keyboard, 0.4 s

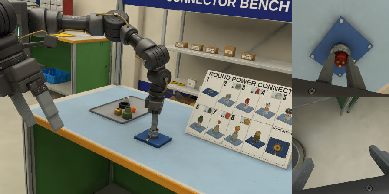R -183 246 539, 42 91 1, 66 -30 -69, 110. L 73 490 1109, 0 100 0, -16 0 -99, 23. Base. Camera 551, 3 32 95, 100 -8 0

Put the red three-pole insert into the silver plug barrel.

L> z13
